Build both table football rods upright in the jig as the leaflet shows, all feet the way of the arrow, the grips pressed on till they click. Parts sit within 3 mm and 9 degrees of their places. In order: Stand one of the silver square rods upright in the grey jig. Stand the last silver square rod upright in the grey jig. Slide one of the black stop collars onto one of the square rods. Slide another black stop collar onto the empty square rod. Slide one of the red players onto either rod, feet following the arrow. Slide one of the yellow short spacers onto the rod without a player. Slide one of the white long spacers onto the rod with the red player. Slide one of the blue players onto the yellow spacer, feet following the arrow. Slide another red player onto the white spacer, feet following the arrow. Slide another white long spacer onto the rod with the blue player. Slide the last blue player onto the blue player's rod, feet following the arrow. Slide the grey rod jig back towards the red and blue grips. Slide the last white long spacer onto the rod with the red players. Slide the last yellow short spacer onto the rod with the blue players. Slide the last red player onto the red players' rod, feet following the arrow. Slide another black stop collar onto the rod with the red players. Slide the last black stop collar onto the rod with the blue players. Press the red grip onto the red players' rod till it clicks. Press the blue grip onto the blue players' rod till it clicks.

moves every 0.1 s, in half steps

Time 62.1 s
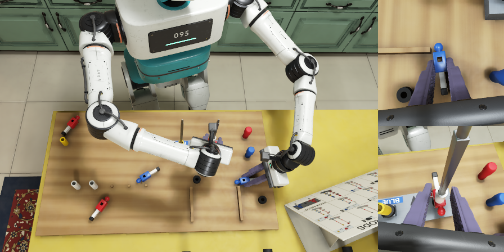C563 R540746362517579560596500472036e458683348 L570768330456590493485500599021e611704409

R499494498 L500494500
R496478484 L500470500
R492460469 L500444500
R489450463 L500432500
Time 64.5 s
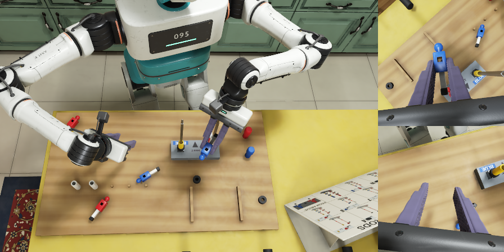C563 R463734356523586546590499457048e390677369 L528707339478590462414501551021e605672401

R405514548499508503500 L452448546503456501500
R408516549501506502500 L452452552502456499500
R408518551501506502500 L452458557500456500500
R407520553499506503500 L455468560500458500500
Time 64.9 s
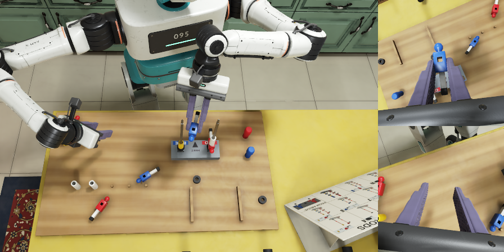C563 R442737367525587543588499452048e375682389 L518697350491590457402500520021e595659398

R409522553497504503500 L461478557501462502500
R411526552497504503500 L468490548501470502500
R412530554497504503500e479530606 L478504535500478500500
R414536553498504505500 L488518522502486499500
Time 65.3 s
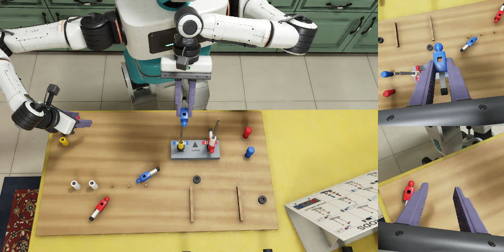C563 R423744379525588540586499448048e368688413 L512696360500590456400500499021e585652397

R418542549497504503500e494508600 L492526512
R431548542497502503500e498482583 L497528503
R448552530496502506488e501478556 L500522500
R471556514 L500518500
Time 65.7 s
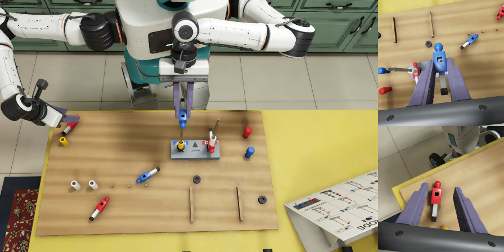C563 R409755387524590537584500446048e367687431 L511701361501590456400500498021e584653395

R491554504 L500516500500498500500
R497534499 L500512500
L500504500500500500500
hold
hold
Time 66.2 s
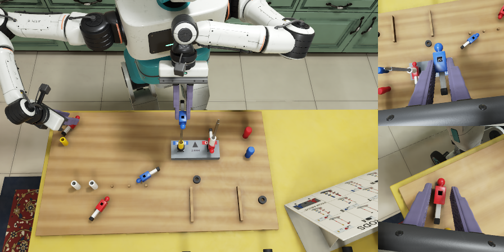C563 R409760387523590537585500447036e367686431 L511703361501590456400500498021e584654395

hold
hold
R500518500500498500500 L500514500
R500534500500496500500 L500528500
R500534500 L500544500
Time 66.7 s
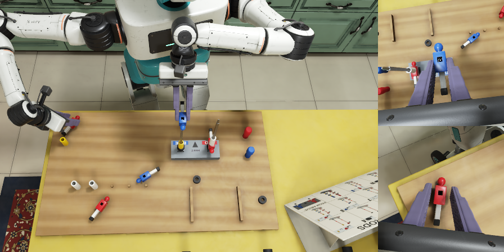C563 R409763387523590537585500448036e367686429 L511705361501590456400500497021e585656395

R500526500500498500464 L500558500
R500514500 L500576500
L500588500
R500500500 L500594500
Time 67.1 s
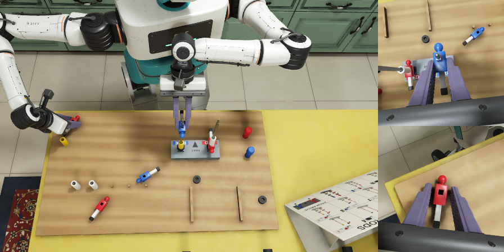C563 R409768387522590538586500449032e367685428 L511722361502590456400500497021e585663392

L500596500
L500588500
L501576502
L499552503
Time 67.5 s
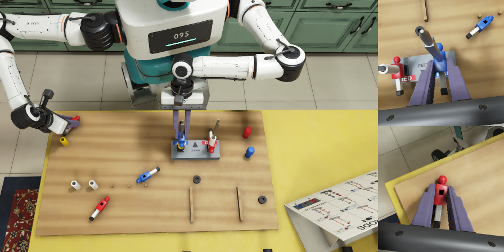C563 R409768387522590538586500449022e367685428 L511741361501590456400500497021e585674390

L500532500500500500517
L500514500
hold
hold
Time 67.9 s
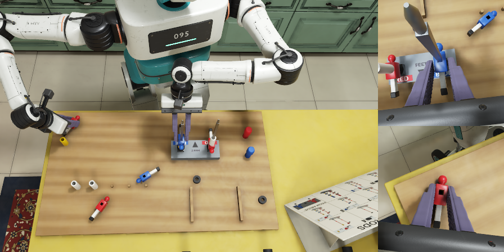C563 R409768387522590538586500449022e367685428 L511745361501590456400500497037e585676389

hold
hold
R500496500 L501496502
R500472500 L500476511
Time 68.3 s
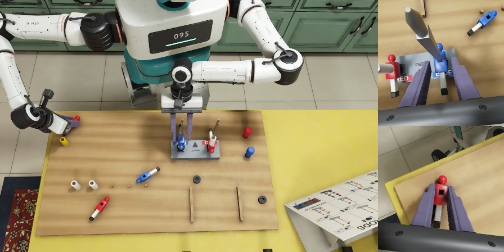C563 R409767387522590538586500449022e367685428 L511745361501590456400500497038e585676390

R500444500e501504517 L500454522
R500432500e501508517 L498444527
R500436500e500506511 L500448526
R501462502 L500468515
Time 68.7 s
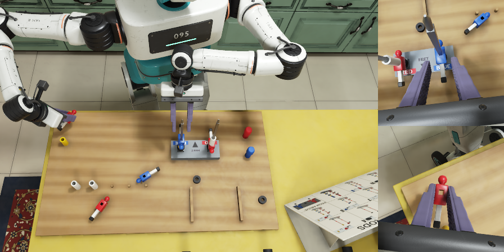C563 R409754387522590537586500449022e367686432 L511734366501590456400500497038e585670391

L500490504
R500500500
hold
R504496498500502500500 L503500501
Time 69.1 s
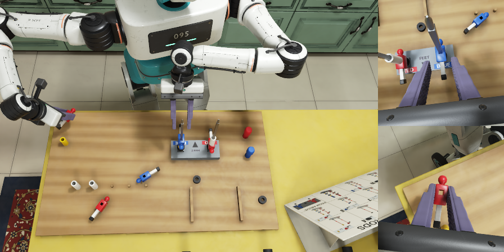C563 R409753387522590538586500449022e367686431 L511733367501590456400500497038e585669391

R519486494500510500500 L513492505500502500500
R540472486500520500500 L527482508500504500500
R564456478499528498500 L543474510498506501500
R582444473499536498500 L555470514500508500500
